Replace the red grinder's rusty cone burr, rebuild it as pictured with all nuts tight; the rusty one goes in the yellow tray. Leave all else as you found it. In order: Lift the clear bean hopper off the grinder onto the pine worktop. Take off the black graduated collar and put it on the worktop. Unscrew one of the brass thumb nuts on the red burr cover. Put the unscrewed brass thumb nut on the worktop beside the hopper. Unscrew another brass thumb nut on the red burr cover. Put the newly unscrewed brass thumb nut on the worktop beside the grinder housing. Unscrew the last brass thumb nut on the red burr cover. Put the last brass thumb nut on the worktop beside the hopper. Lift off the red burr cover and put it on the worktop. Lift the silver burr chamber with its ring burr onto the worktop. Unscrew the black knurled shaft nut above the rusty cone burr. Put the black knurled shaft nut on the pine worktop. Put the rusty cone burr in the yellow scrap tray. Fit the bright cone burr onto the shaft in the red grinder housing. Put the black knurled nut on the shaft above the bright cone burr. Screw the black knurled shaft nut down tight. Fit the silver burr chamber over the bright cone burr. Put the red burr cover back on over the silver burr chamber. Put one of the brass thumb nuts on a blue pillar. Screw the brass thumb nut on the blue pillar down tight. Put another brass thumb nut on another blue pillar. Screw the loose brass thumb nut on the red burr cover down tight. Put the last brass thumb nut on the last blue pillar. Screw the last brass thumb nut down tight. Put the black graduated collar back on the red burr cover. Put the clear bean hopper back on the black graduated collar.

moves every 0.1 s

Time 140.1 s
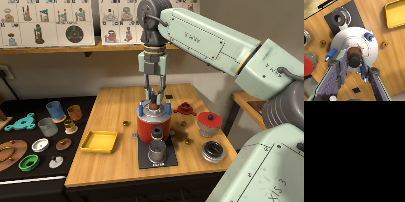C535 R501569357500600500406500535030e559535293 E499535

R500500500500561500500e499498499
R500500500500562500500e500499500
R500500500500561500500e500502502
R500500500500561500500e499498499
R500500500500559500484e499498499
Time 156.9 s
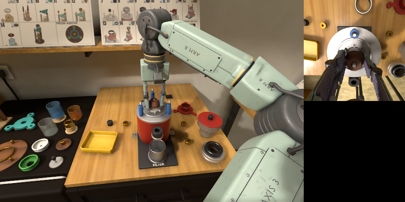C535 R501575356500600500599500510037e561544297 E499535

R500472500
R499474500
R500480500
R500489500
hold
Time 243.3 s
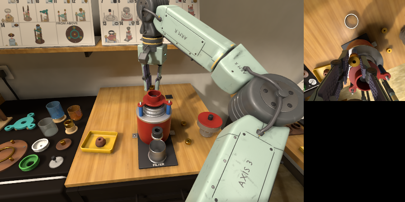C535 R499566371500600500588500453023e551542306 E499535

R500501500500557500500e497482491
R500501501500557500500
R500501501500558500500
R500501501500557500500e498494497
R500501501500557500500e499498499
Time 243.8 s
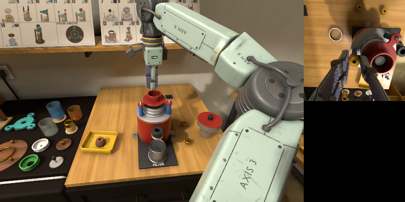C535 R499566371500600500502500400023e550534302 E499535

R500501501500558500500e500501501
R500501501500557500500e500502502
R500501501500557500500e500502502
R500501500500557500500e500501501
R500501500500557500500e500500500
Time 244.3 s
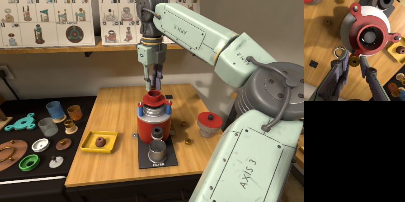C535 R499566371500600500415500448023e550535302 E499535

R500501500500557500500e500500500
R500501500500555500500e501501500
R500501500500536500500
R500501500500512500510
R500501500500481500507
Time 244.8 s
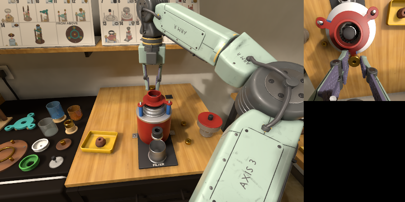C535 R499566371500600500400500505027e550535302 E499535

R500500500500456500500
R500499500500444500500
R500500500500442500500
R500500500500442500500
R500500500500443500500
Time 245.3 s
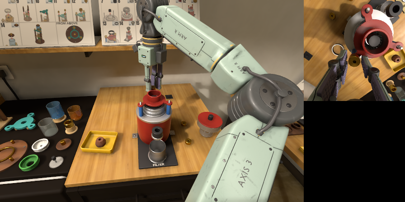C535 R499566371500600500443500418030e551542306 E499535

R500500500500443500500e500504503
R500501500500443500500
R500500500500443500500e499498500
R500500500500441500500e499498500
R500499500500442499500e499497499
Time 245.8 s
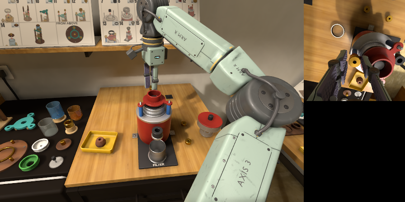C535 R499566371500600500533500406030e551543307 E499535

R500500500500442500500e500499499
R500501500500442500500
R501500500500442500500e501500499
R500500500500442500500
R500499500500446500484e500504503
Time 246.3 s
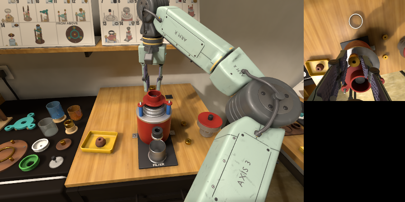C535 R499566371500600500600500492030e551544308 E499535

R499501500500465500500
R500501500500484500500
R500500500
hold
hold
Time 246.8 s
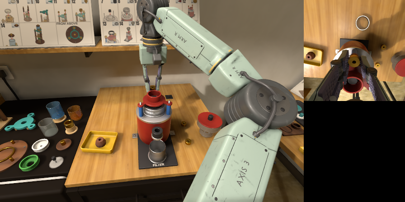C535 R499567371500600500599500516023e551546309 E499535

hold
hold
R500500500500524500500
R500500500500548500500
R500500500500559500500
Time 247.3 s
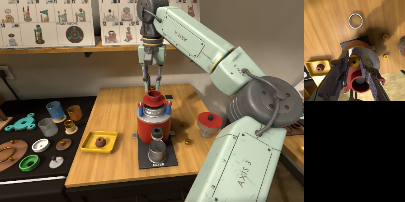C535 R499567371500600500596500472023e551543307 E499535

R500500500500558500500
R500500500500559500500
R500500500500560500500
R499500500500560500500
R499500500500559500500e497492496
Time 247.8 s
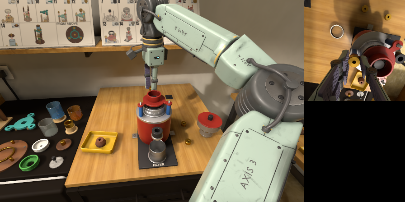C535 R499567371500600500519500402023e551536303 E499535

R500500501500558500500e498496498
R500500501500560500500e499500501
R500500501500560500500
R500500501500560500500e499500501
R500500501500560500500e501504502
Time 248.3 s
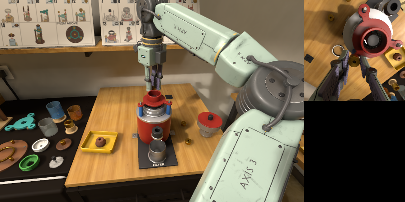C535 R499566371500600500424500436023e550534302 E499535

R500500501500561500500e501503502
R500500500500562500500e500499499
R501500500500557500500e500499499
R500500500500539500500
R500500500500518500500
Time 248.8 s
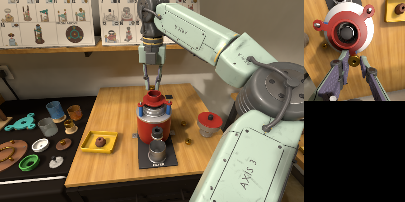C535 R499566371499600500402499518023e550535302 E499535

hold
hold
R500500500500501500510
R500500499500501500509
hold
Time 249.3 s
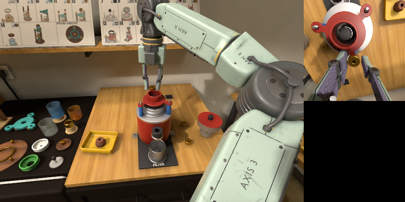C535 R499567371499600500402499520032e550534302 E499535

R501500500
hold
hold
hold
R500492500
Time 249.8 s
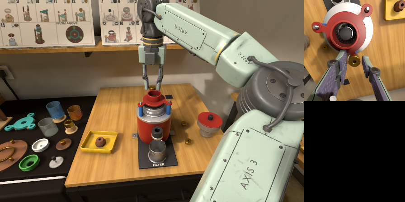C535 R499566371499600500402499520032e550534302 E499535

R501484500
R509484499500496500500
R520492499500492500516
R535500500500486500500
R546508500500481500500
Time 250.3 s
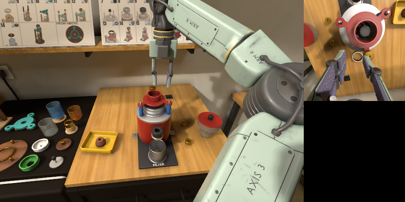C535 R510562371499600500400499505039e552534299 E499535

R549518500499477500500
R548527500500474499500
R540537500500474499500
R533544499500474500500
R522550500500475500500
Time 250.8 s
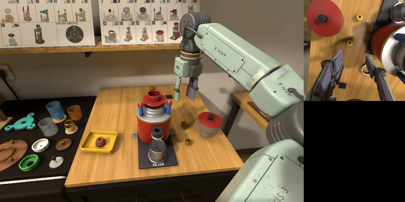C535 R531580370499600500408499460048e566547293 E499535

R514552500500478500500e516521490
R508554500500480499500e513518491
R504550500500483500500
R501539500500487500500
R500526500500491500500
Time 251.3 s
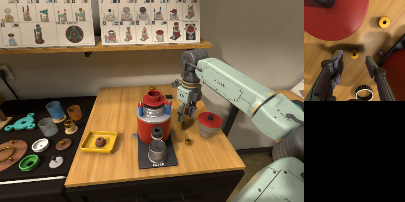C535 R534604370500600499425500434048e573559290 E499535

R500511500
R500504500
hold
hold
R500505500500500500484
R500512500
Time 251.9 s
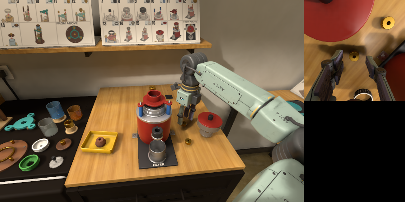C535 R534607370500600499426500432048e573561290 E499535

R500515500
R500513500
R500508500501500500500
hold
hold
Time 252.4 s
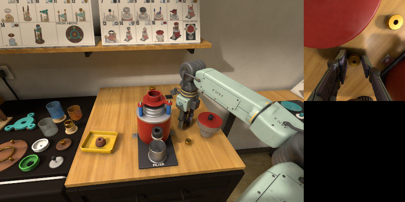C535 R534613370500600500426500432032e574563290 E499535

R500500500500500500482
hold
hold
hold
hold
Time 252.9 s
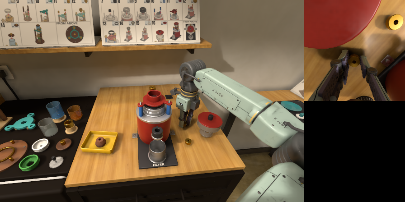C535 R534613370500600500426500432023e574563290 E499535

hold
hold
hold
hold
hold
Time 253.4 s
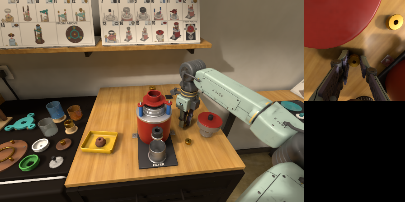C535 R534613370500600500426500432023e574563290 E499535

R500491500
R500479500500498500500
R500465500500493500500
R499453500500489500500
R499447499500487500500
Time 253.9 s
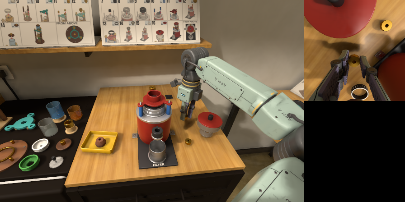C535 R534599370500600500433500426023e572557290 E499535

R497445497500485500500
R494446494499484500500
R490448491499483500500
R484450486500481500500
R478455480500480500500
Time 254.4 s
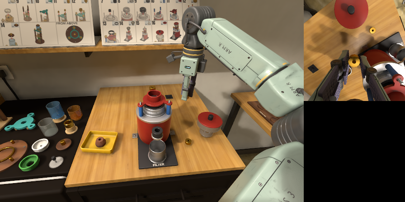C535 R530571366500600500458500409023e566545291 E499535

R472465473500480500500
R468476470500481500500
R470487472499484500500
R474495476499488500500
R484505485499493500500
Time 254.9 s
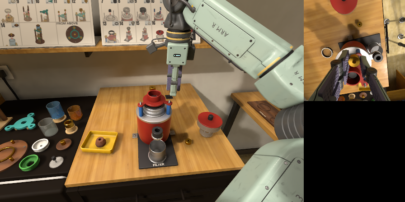C535 R515559352500600500488500401023e565540290 E499535

R494512494
R499510499
hold
hold
hold
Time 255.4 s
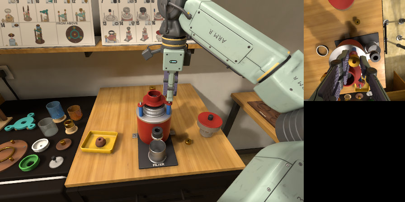C535 R513562351500600500490500400023e566541289 E499535

R500504501
R500507501
R500509500
R500508500
R501505500
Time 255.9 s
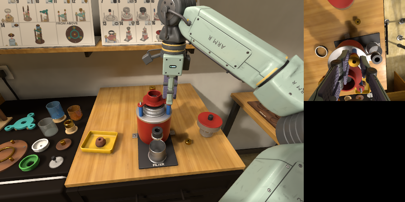C535 R513566351500600500490500400023e567543289 E499535

hold
R500501500
hold
R500501500500504500500
R500501500500523500500
R500501500500545500500
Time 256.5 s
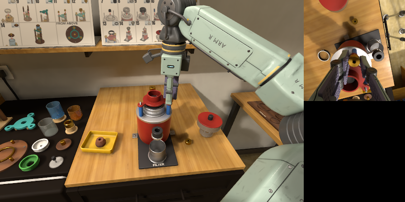C535 R513566351500600500469500405023e567542288 E499535

R500501500500555500500
R500501500500558500500
R500501500500558500500e498488490
R500501500500558500500e501500499
R500501500500558500500e501503501
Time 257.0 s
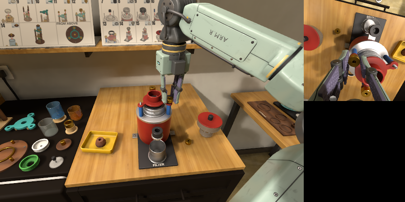C535 R513566351500600500402500481023e565534283 E499535

R500501499500558500500e500500499
R500501499500557500500e501501500
R500501499500558500500e501502501
R500501499500557500500e500500500
R500501499500558500500e500500500
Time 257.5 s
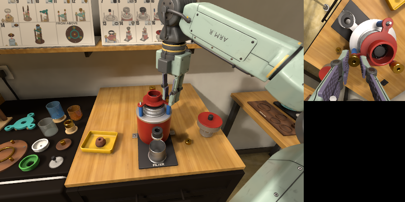C535 R513566351500600500435500576023e565534283 E499535

R500501499500557500500e501502502
R500501499500557500500e500501501
R500501499500557500500e499499499
R499501499500554500500
R499501499500536500500e497491494
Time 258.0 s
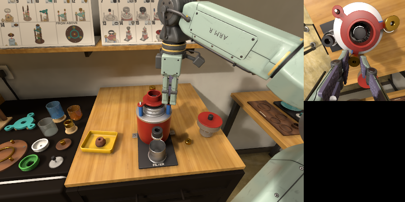C535 R513566351500600500529500596023e564532282 E499535

R499501499500515500500
hold
hold
R499501499500476500510
R499501499500453500507
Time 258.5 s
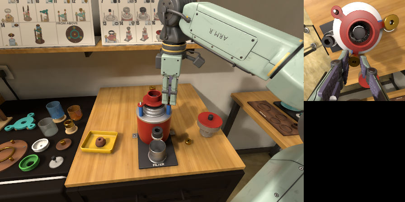C535 R513566351500600500514500599025e565533282 E499535

R499501499500442500500
R500500500500441500500
R500500501500441500500
R500500501500443500500e501511508
R500500500500442500500e500499500
